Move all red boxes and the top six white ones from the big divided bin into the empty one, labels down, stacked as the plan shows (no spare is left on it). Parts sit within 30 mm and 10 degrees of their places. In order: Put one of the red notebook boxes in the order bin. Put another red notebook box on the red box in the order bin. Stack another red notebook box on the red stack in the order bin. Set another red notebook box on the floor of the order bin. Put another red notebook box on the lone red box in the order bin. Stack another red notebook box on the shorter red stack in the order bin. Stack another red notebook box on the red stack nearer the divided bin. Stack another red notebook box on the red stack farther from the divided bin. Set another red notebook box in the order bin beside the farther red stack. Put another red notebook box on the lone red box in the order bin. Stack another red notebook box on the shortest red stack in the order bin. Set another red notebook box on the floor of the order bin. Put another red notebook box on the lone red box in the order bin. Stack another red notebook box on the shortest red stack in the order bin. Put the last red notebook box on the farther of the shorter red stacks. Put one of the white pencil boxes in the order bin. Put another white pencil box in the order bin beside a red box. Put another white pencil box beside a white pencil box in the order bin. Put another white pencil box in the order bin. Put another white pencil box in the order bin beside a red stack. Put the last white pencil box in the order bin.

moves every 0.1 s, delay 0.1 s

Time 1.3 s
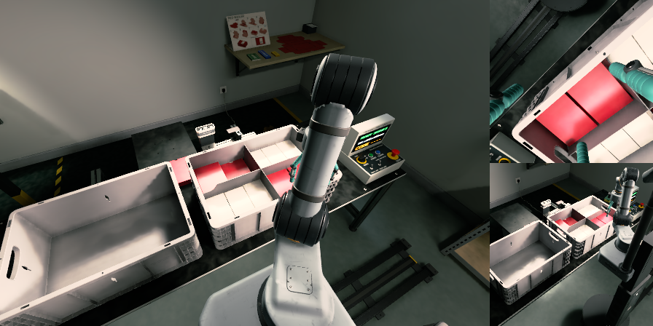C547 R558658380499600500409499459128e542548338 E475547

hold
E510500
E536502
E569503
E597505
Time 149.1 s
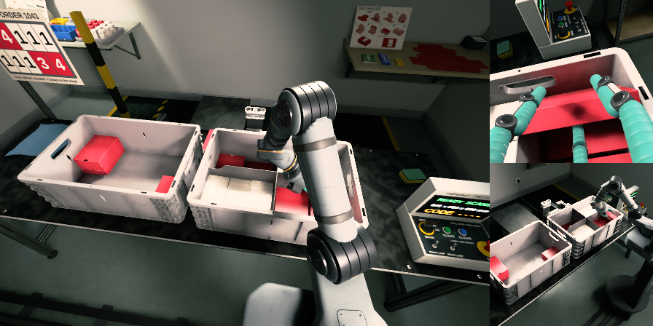C549 R577660354578561486515460410074e529564339 E510549

R506506499502500510500
R506507499501500510500
R505509499501501510500
R504510500502500510500
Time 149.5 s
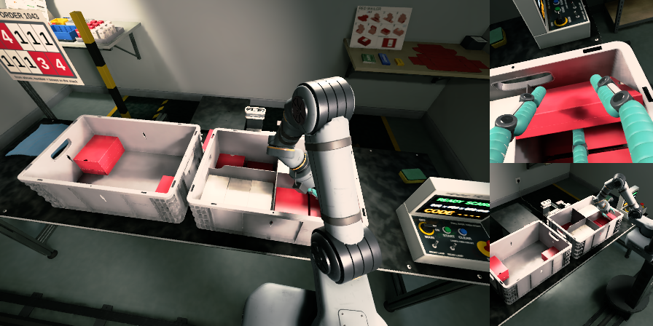C549 R579663353570571488520465409074e536559336 E510549

R503510500502500510500
R503509499502500509500
R502505500501500506500
hold
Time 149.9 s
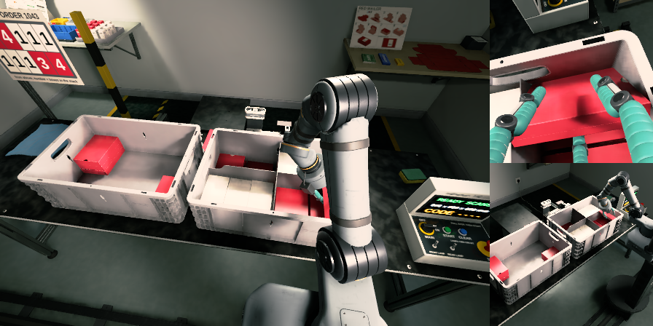C549 R580667353559580490525471408074e543557333 E510549

R500500500
hold
R500500500500500500460
R500500500500500500460
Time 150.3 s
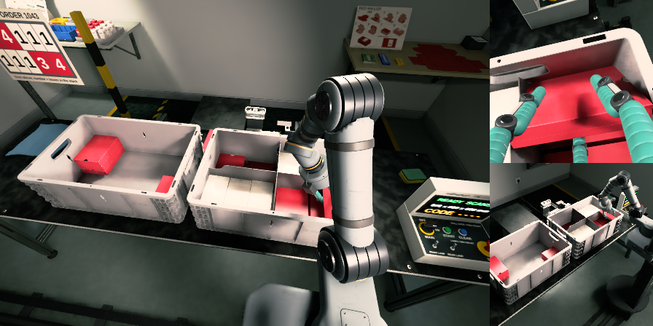C549 R580668353557582490525471408074e544556332 E510549

R500500500500500500460
R500500500500500500460
R501500500500500500460
R501500500500500500461
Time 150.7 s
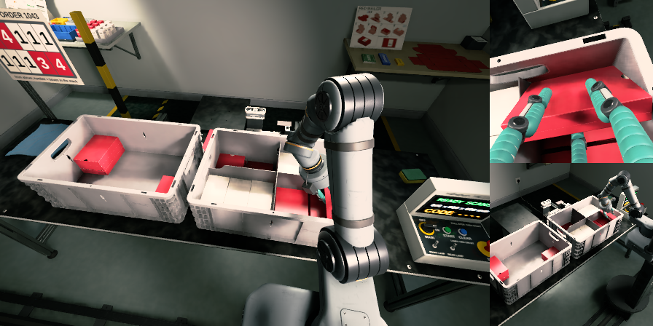C549 R580668353557582490525472408052e544556332 E510549

hold
R499501500
R499499500
R497491500
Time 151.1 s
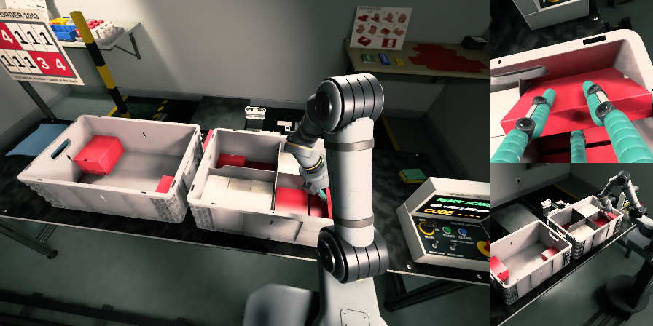C549 R581668353558581490525471408046e544556333 E510549

R495482501
R495476501
R496473501
R497466501
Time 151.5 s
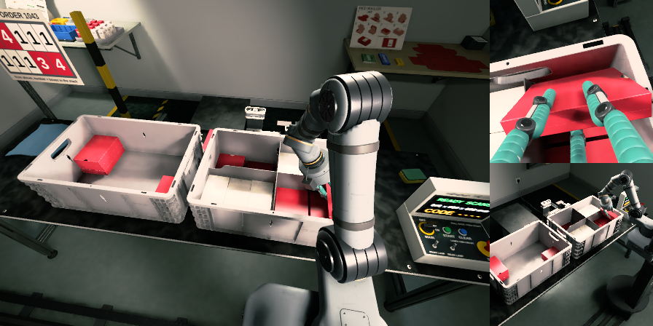C549 R579661353557582491526472408045e544553327 E510549

R497458501
R497452501
R495451502
R484458509500500498500
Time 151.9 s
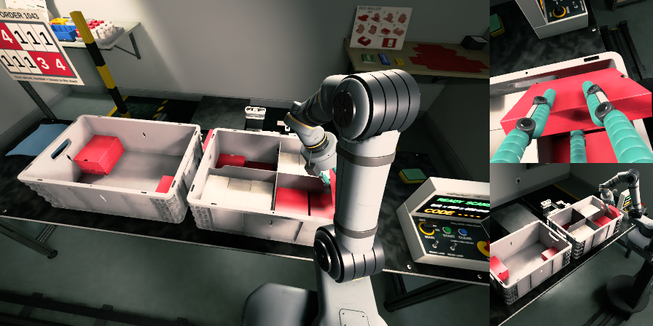C549 R577644354556582491526472408045e546547316 E510549

R472469516
R463485521499499498500
R462497522500498498500
R468503518500498499500
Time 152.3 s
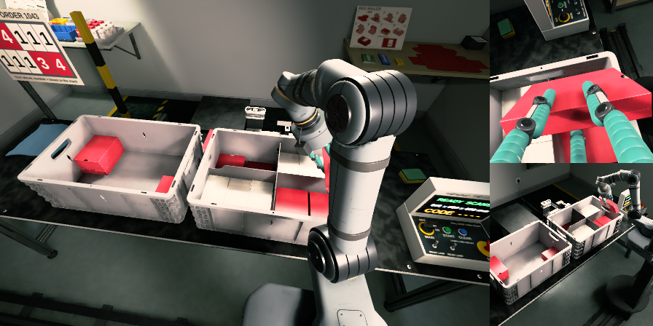C549 R567630359556582490526471408045e540547315 E510549

R476502513
R488501507
R496500503501499500500
hold
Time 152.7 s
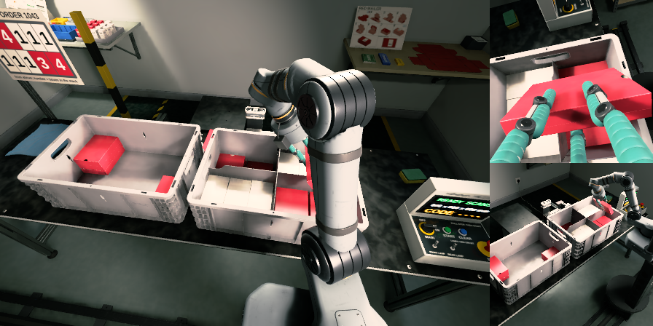C549 R556631365557581491527471408045e533550321 E510549

hold
B500501500
B500504500
B499511500
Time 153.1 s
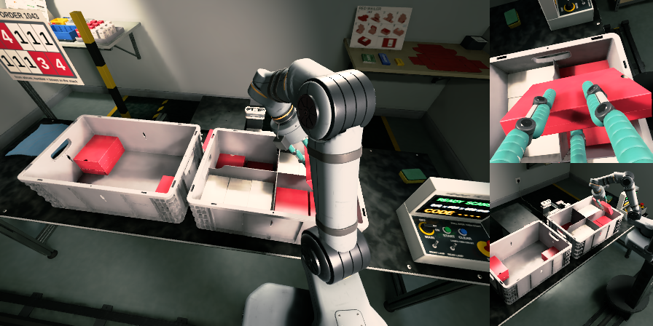C549 R556631365557582492528471408045e533549321 E510549

B499519500
B499527500
B499534500
B499540500
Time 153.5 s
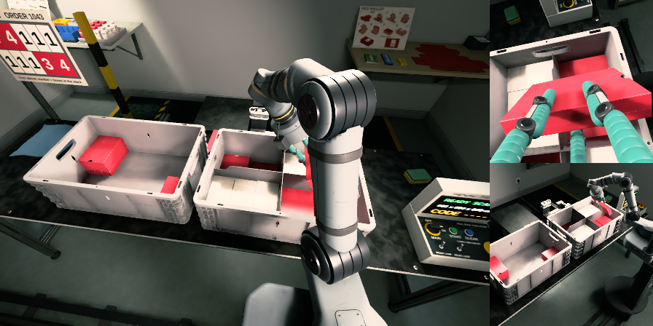C549 R556631365557582492528471408045e533549321 E510549

B498547500
B498553500
B498558500
B497561501
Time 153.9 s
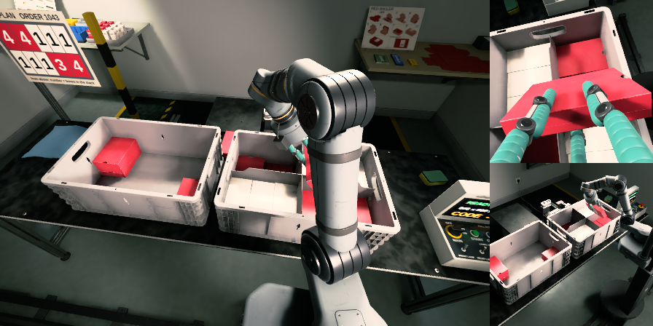C549 R556631365557582492528471408045e533549321 E510549

B498565501
B498568500
B497571500
B497572500
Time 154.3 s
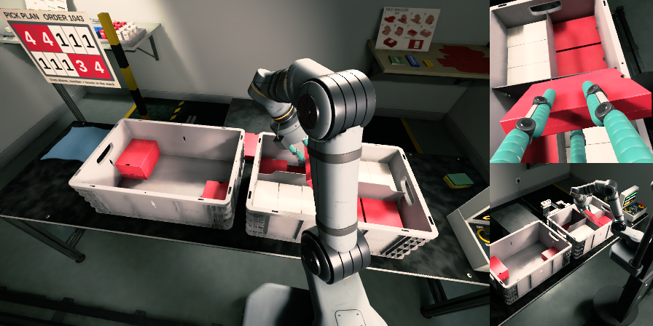C549 R556631365557582492528471408045e533549320 E510549

B498572500
B498571500
B497570500
B497568500
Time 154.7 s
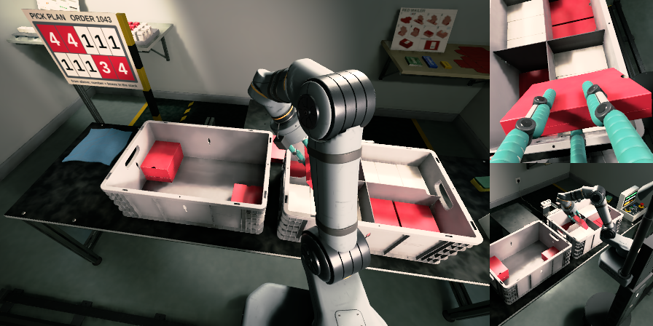C549 R556631365557582492528471408045e533549320 E510549

B498565500
B498561501
B498556501
B499551500
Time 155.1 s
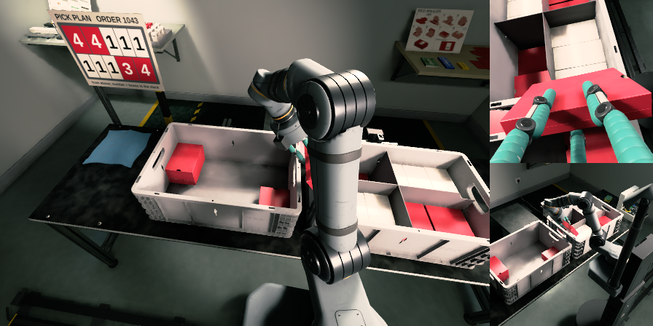C549 R556631365557581492528471408045e533549320 E510549

B499546500
B498539500
B498532500
B499525500
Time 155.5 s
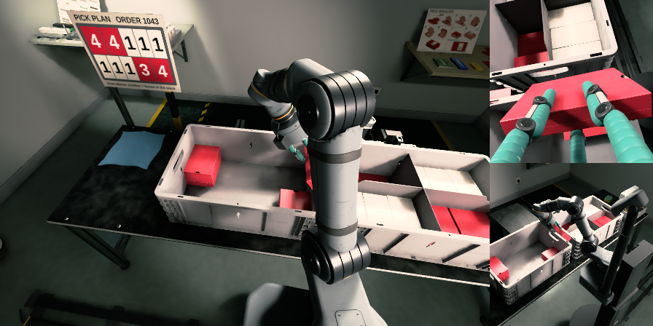C549 R556631365557581492528471408045e533549320 E510549

B500517500
B500509500
hold
hold
